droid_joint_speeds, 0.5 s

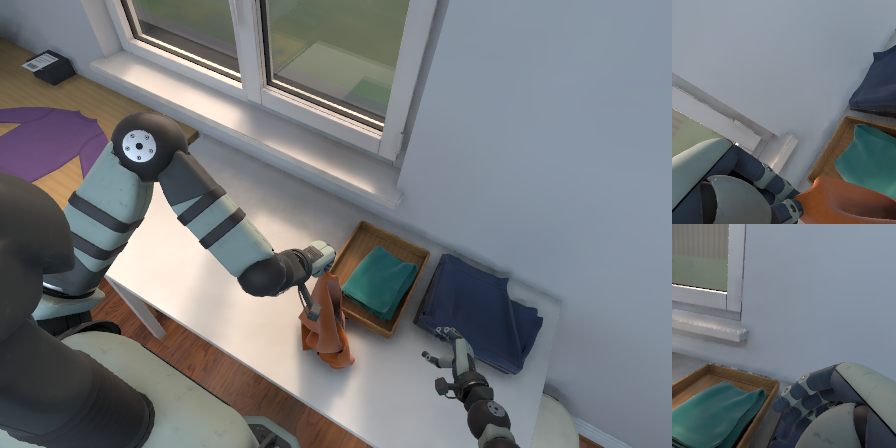R joints 115 79 22 108 -16 -7 -52, 477 -292 209, 17 70 -70, 98 -6 18, 40, tips 12 13 104, 18 65 105, 3 65 105, -11 66 102. L joints 129 -2 64 122 68 24 23, 450 -24 319, 20 1 -98, -97 16 -20, 0, tips 12 -41 102, 14 -51 107, 4 -39 103, -10 -39 102. Torso joints 842. Base. Camera 88 -207 1028, 55 25 -80, 50 -87 7

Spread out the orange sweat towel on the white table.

[0.00, 0.00, 0.00, 0.00, 0.00, 0.00, 0.00, 0.50, 0.000, 0.000, 0.000, 0.000, 0.000, 0.000, 0.000, 0.000, 0.000, 0.000, 0.000, 0.000, 0.34, 0.30, 0.09, 0.25, 0.06, -0.14, 0.01, 1.00, 0.000, 0.000, 0.000, 0.000, 0.000, 0.000, 0.000, 0.000, 0.000, 0.000, 0.000, 0.000, -0.001, 0.000, 0.000, 0.000]
